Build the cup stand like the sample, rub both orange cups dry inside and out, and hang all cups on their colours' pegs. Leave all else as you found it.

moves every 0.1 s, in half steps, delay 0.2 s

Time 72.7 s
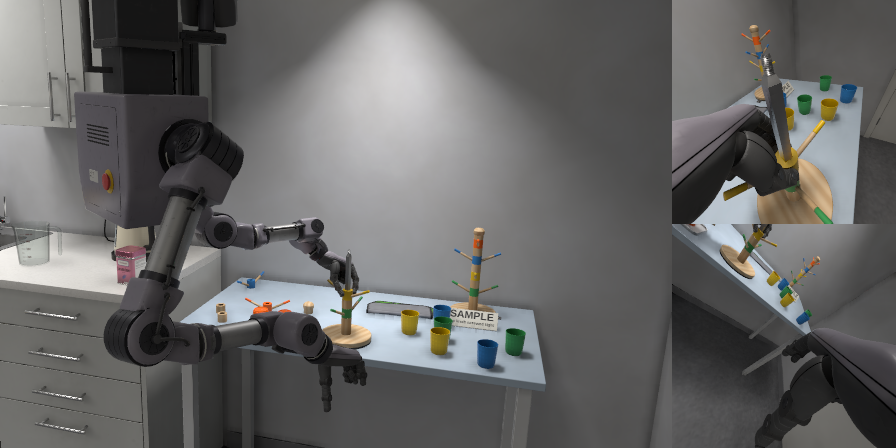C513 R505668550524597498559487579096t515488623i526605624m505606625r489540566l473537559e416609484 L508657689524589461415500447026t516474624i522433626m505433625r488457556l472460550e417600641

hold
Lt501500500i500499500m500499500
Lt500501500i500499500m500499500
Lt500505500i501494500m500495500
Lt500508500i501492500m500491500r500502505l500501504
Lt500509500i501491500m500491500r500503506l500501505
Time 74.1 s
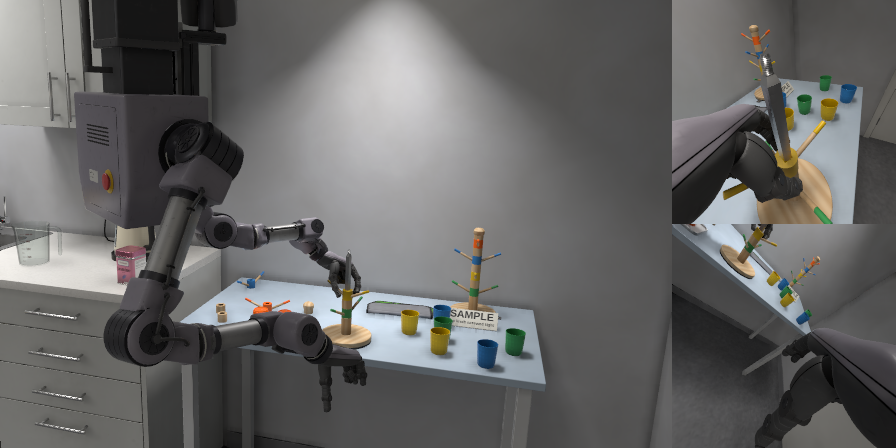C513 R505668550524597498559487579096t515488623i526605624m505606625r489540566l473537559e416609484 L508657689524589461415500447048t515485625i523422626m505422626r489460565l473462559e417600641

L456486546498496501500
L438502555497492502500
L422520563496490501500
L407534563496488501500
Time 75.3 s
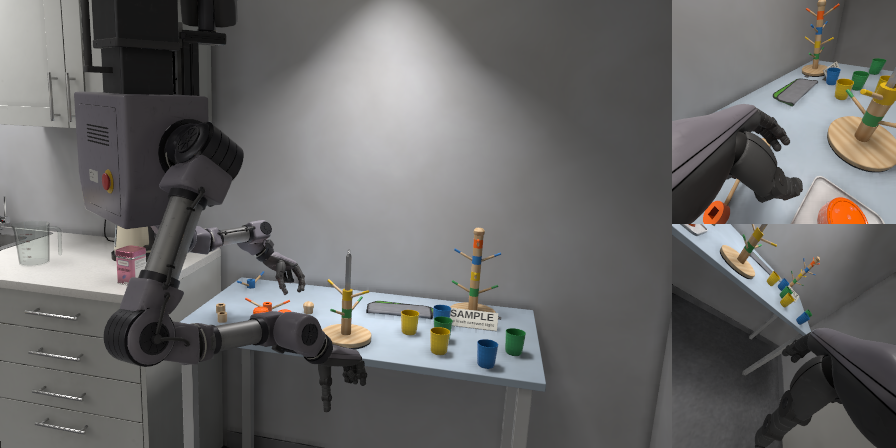C513 R505668550524597498559487579096t515488623i526605624m505606625r489540566l473537559e416609484 L458669722532587463430495428048t515485625i523422626m505422626r489460566l473462559e379610657

L377512554501480502500
L375510550502478503500
L376504547502478503500
L375504539502474503500
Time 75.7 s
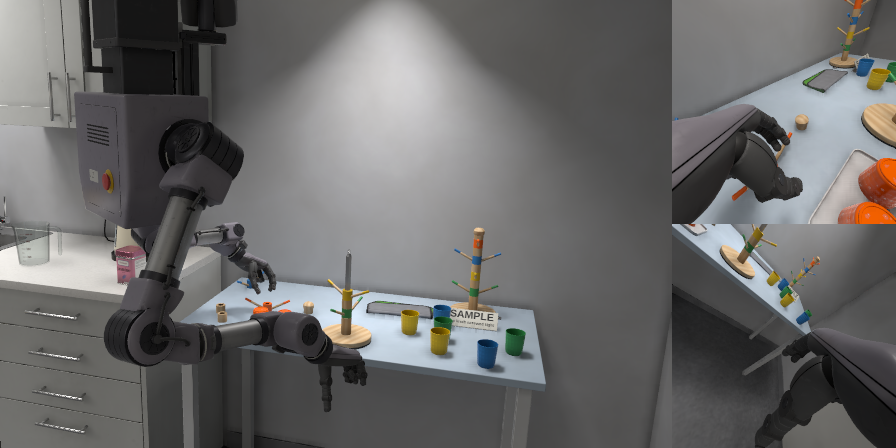C513 R504668550524597498559487579096t515488623i526605624m505606625r489540566l473537559e416609484 L433672734536588467441494420048t515485625i523422626m505422626r489460566l473462559e361609661

L376506526504470502500
L386510508506466501500
L405512490507466500500
L436512479506474498500
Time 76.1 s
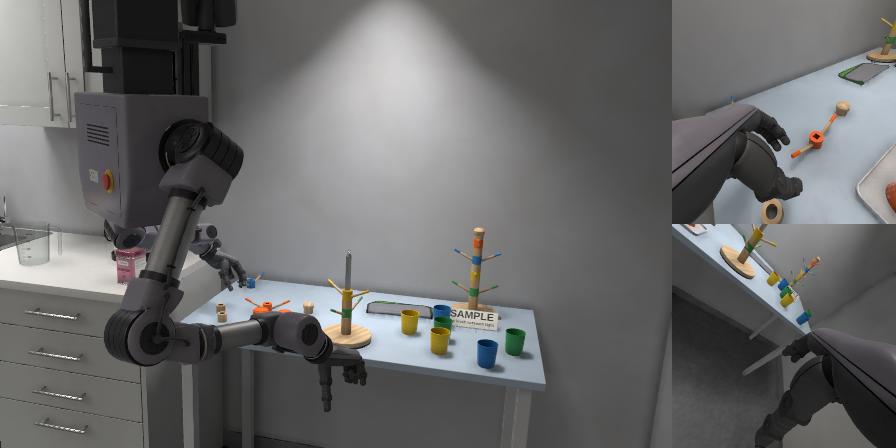C513 R505668550524597498559487579096t515488623i526605624m505606625r489540566l473537559e416609484 L407673741539589477458495409048t515485625i523422626m505422626r489460566l473462559e340606659

L462510475505482497500
L482506480503490498500
L494504487
L499502496502498499500
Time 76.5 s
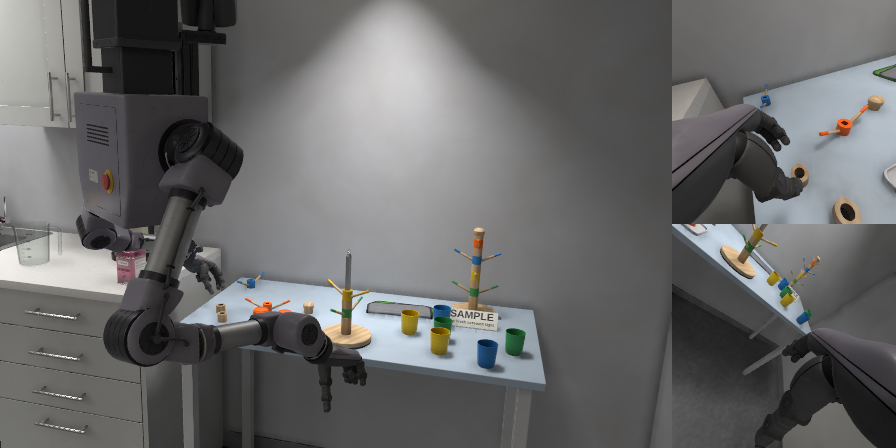C513 R504668550524597498559487579096t515488623i526605624m505606625r489540566l473537559e416609484 L395675737543589488474499403048t515485625i523422626m505422626r489460566l473462559e329606652

hold
hold
hold
hold
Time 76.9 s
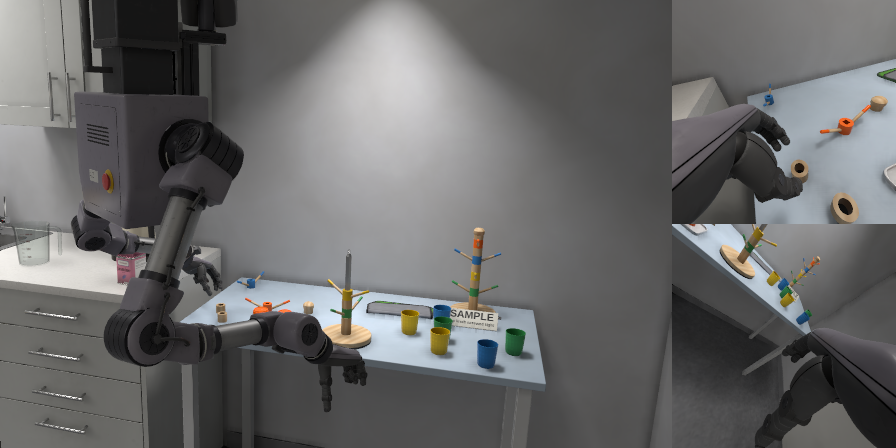C513 R505668550524597498559487579096t515488623i526605624m505606625r489540566l473537559e416609484 L395675736544589489475500403048t515485625i523422626m505422626r489460566l473462559e329606651

L506514501
L511532502
L517544504
L518548505
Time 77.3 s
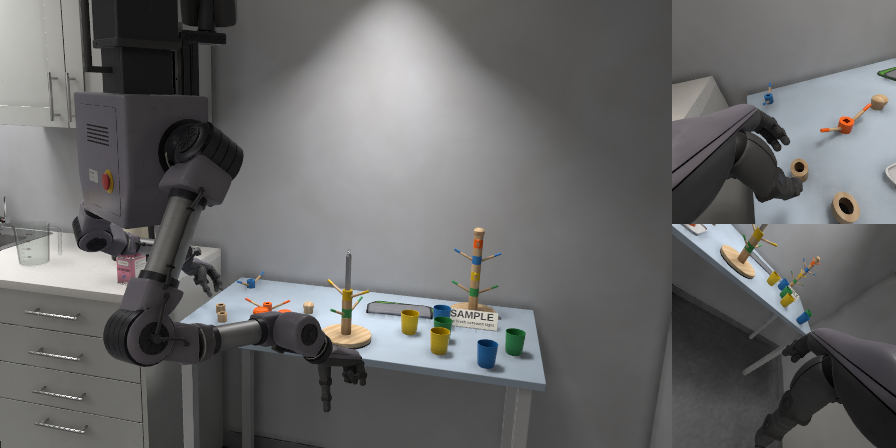C513 R504668550524597498559487579096t515488623i526605624m505606625r489540566l473537559e416609484 L396679737544589489475500403048t515485625i523422626m505422626r489460566l473462559e332607651

L514546503
L513538501
L509528499
L504516499
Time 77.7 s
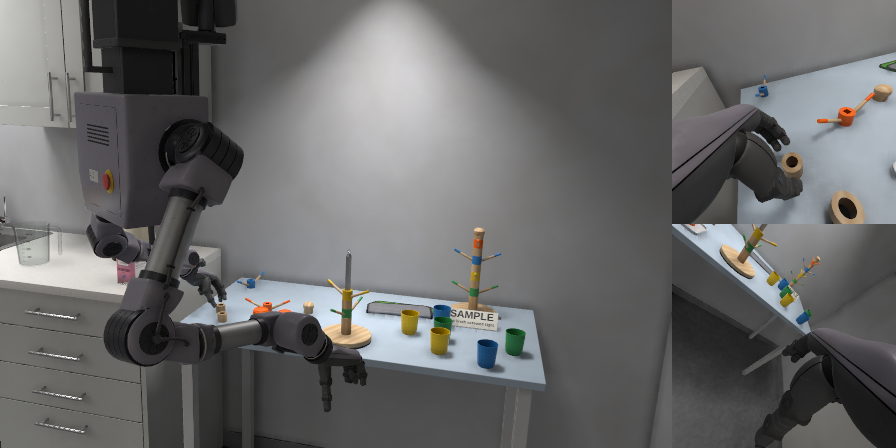C513 R505668550524597498559487579096t515488623i526605624m505606625r489540566l473537559e416609484 L399688737544589489475500403048t515485625i523422626m505422626r489460566l473462559e341611651

L502508499
hold
hold
hold
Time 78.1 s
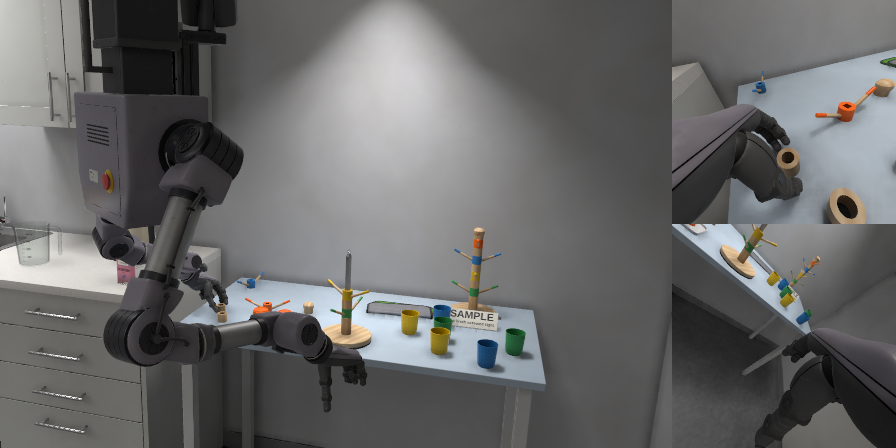C513 R505668550524597498559487579096t515488623i526605624m505606625r489540566l473537559e416609484 L400690737544589489475500403048t515485625i523422626m505422626r489460566l473462559e344612651

L500502500t500496500i500504500m500504500
Lt500494500i499506500m500506500
L500504500
L500504500t500495500i499506500m500506500
L500504500t500495500i499506500m500506500
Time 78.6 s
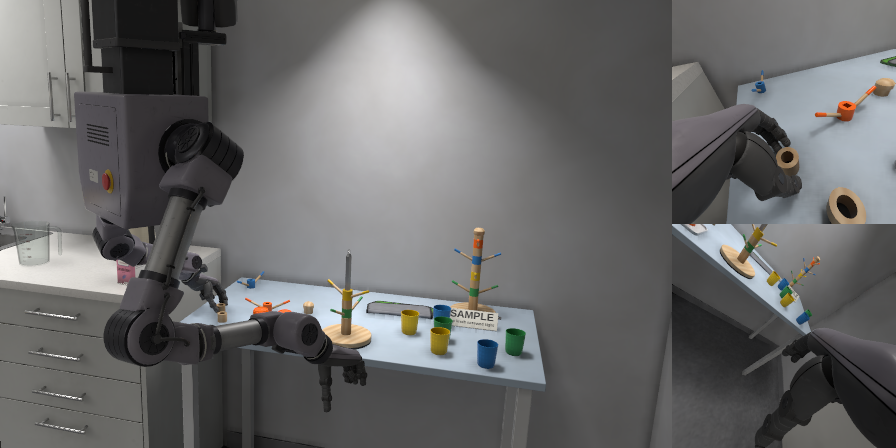C513 R505668550524597498559487579096t515488623i526605624m505606625r489540566l473537559e416609484 L400691737544589489475500403039t515481625i523427626m505427626r489460566l473462559e344612651

L503502501t500495500i499507500m500506500
Lt500495500i499507500m500506500
Lt500495500i499507500m500506500
Lt500499499i500502499m500506499
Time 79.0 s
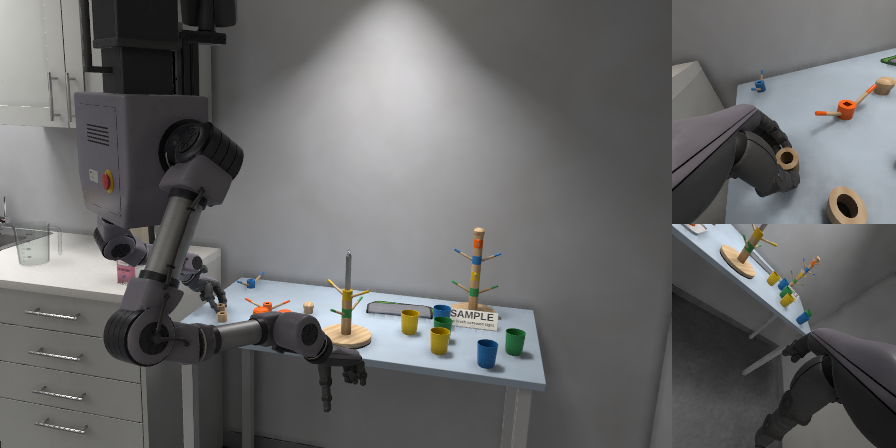C513 R505668550524597498559487579096t515488623i526605624m505606625r489540566l473537559e416609484 L400691737544589489475500403027t515476625i522434626m505433626r489460566l473462559e345612651

Lt500495499i500503499m500502499
Lt501489497i500504498m500502498r500499498l500500499
Lt501484497i500506499m500504498r500500497l500500497
Lt501486497m500505498
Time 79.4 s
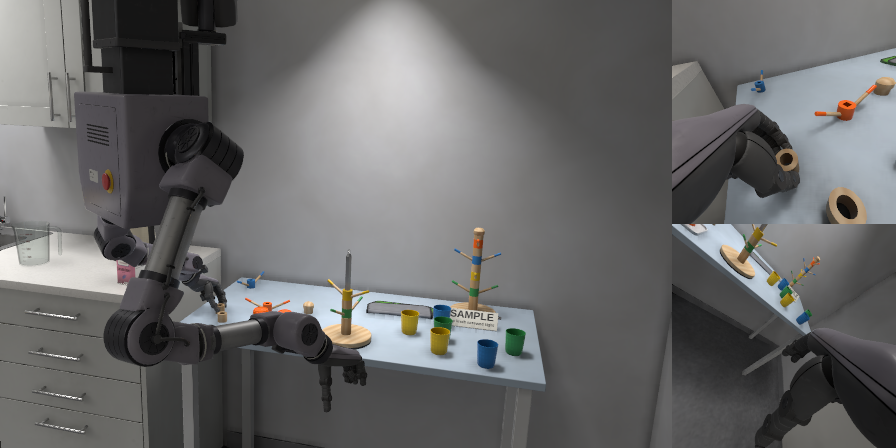C513 R505668550524597498559487579096t515488623i526605624m505606625r489540566l473537559e416609484 L400691737544589489475500403025t515476625i522436626m505435626r489460566l473462559e345612651

Li499507498r500500497
Lr500500497l500500498
Lm500506498l500500498
Lt501488497r500500497l500500498
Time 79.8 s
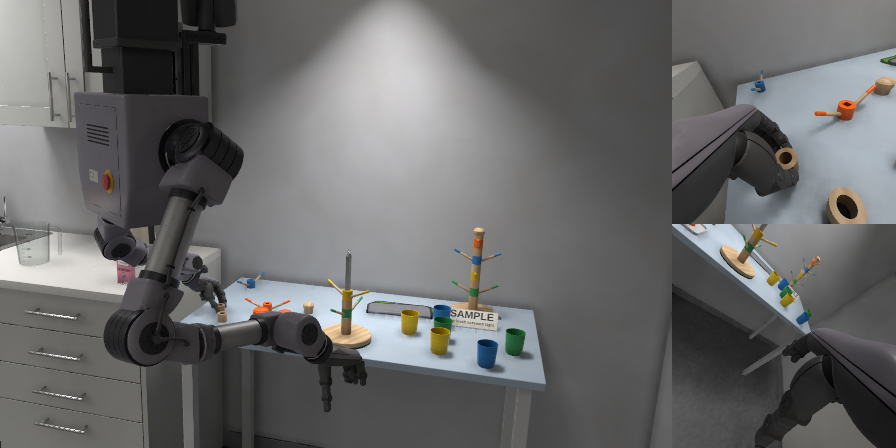C513 R505668550524597498559487579096t515488623i526605624m505606625r489540566l473537559e416609484 L400691737544589489475500403024t515474624i522436626m505435626r489460562l473462556e345612651

L500496500l500499498
L506474498499502498500
L515446497497504499500r500499497l500499498
L532426494497506499500
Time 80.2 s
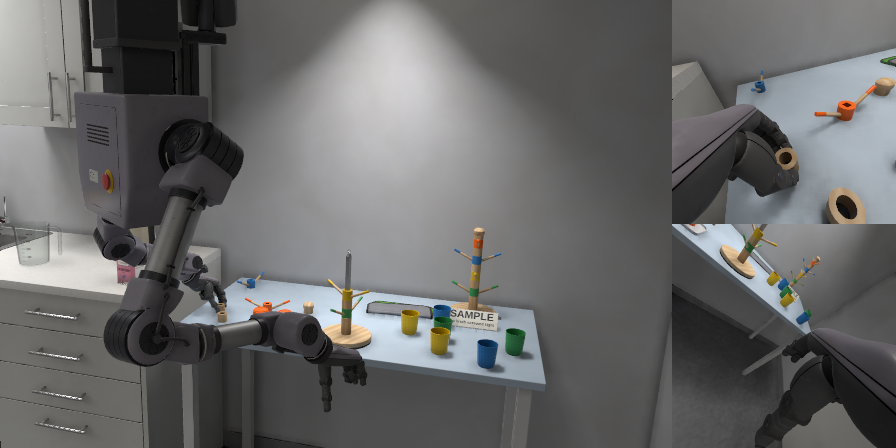C513 R505668550524597498559487579096t515488623i526605624m505606625r489540566l473537559e416609484 L401689737544589489475500403024t515474624i522436626m505435626r489460559l473462553e343611651

L554416488496508498500
L578416480493512497500r500499499l500499499
L593418475492516498500
L602420470492518498500
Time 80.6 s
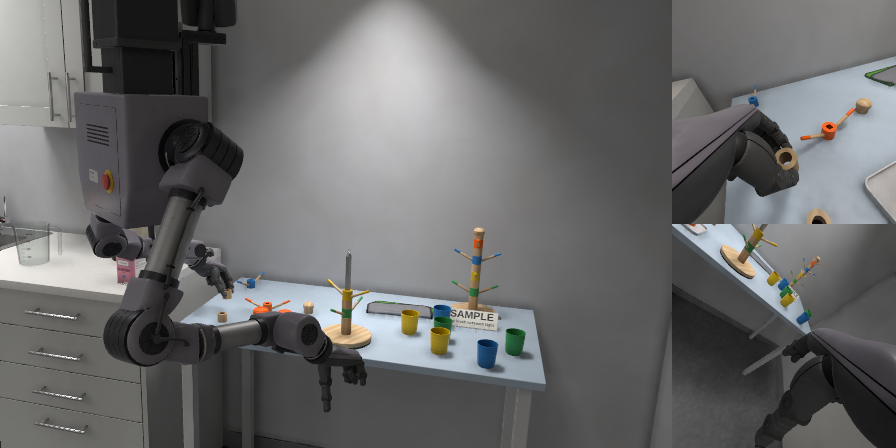C513 R504668550524597498559487579096t515488623i526605624m505606625r489540566l473537559e416609484 L411673734544588484470498405024t515474624i522436626m505435626r488459556l473461552e340610651

L604422466493520497500
L604426461494520499500
L606426457494522499500
L604430458496522501500
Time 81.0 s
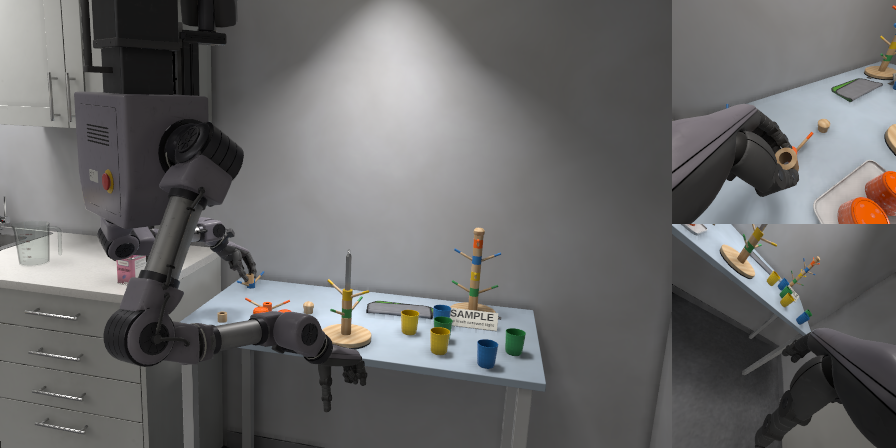C513 R504668550524597498559487579096t515488623i526605624m505606625r489540566l473537559e416609484 L432657727542587474457494410024t515474624i522436626m505435626r488458556l472460552e351613653

L603432460497524499500
L606432457497526499500
L606432455500528500500
L608434454500530500500
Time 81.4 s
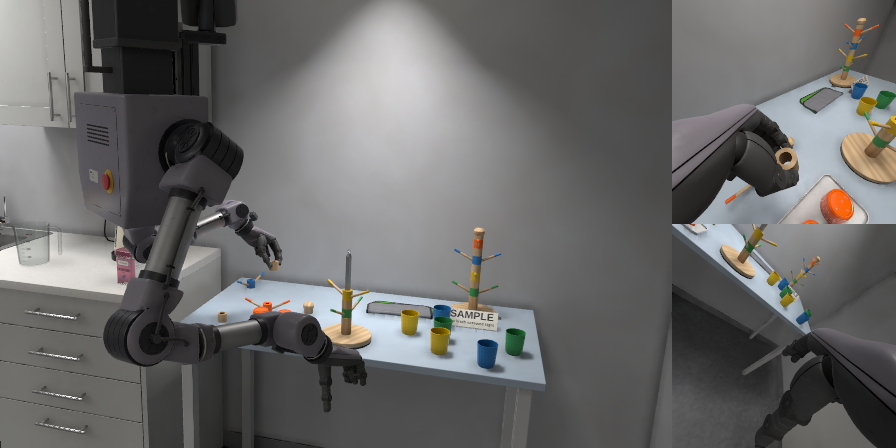C513 R504668550524597498559487579096t515488623i526605624m505606625r489540566l473537559e416609484 L454642718537586465443492419024t515474624i522436626m505435626r488458556l472460552e370614653

L606436455502532499500
L608436454503534498500
L608438454503538498500
L609438451505542497500
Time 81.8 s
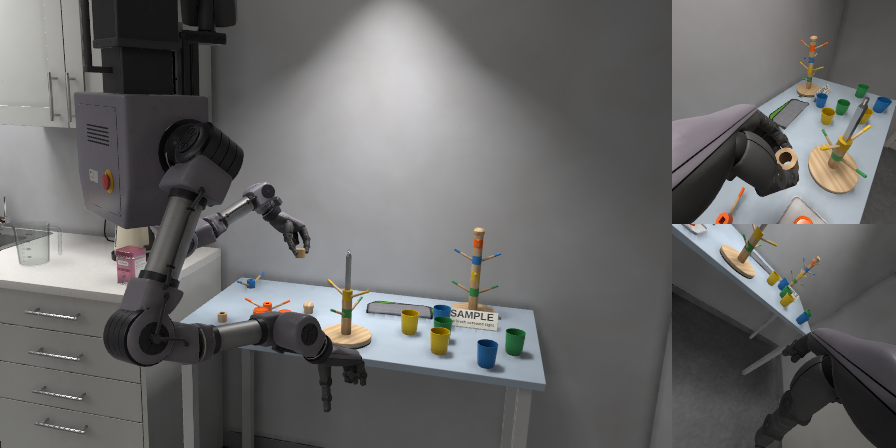C513 R505668550524597498559487579096t515488623i526605624m505606625r489540566l473537559e416609484 L476629708529587459426493434024t515474624i522436626m505435626r488458556l472460552e393609652

L607438452507544496500
L598444456508542497500
L583454463508536497500
L557466475507528496500
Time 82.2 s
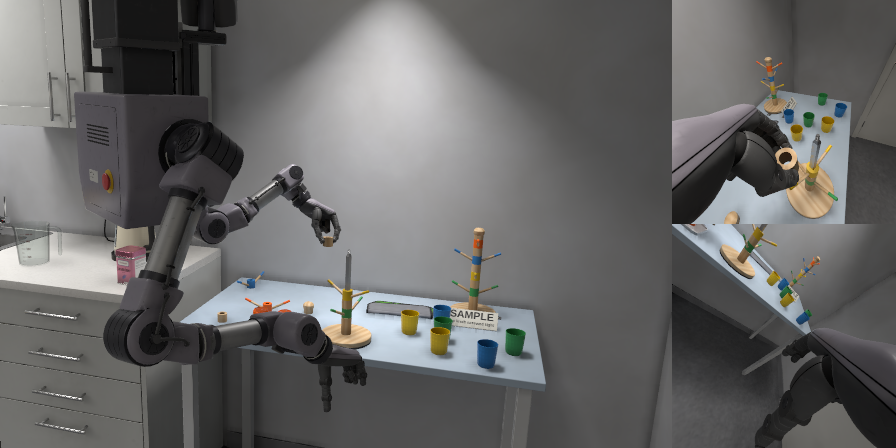C513 R505668550524597498559487579096t515488623i526605624m505606625r489540566l473537559e416609484 L497616698517588456409497459024t515474624i522436626m505435626r488458556l472460552e414596653

L535480484504518495500
L517490494502508499500
hold
L502500499500500500500
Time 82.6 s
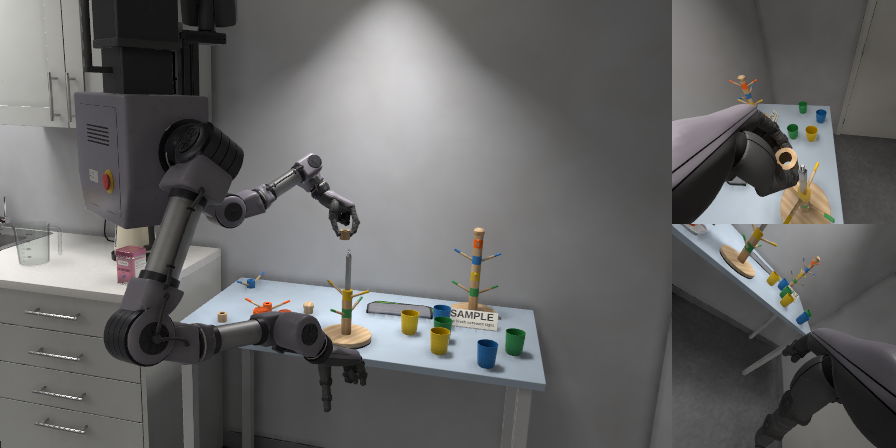C513 R504668550524597498559487579096t515488623i526605624m505606625r489540566l473537559e416609484 L506611694512589457404500473024t515474624i522436626m505435626r488458556l472460552e422588654

hold
hold
hold
L503508491
L507518478
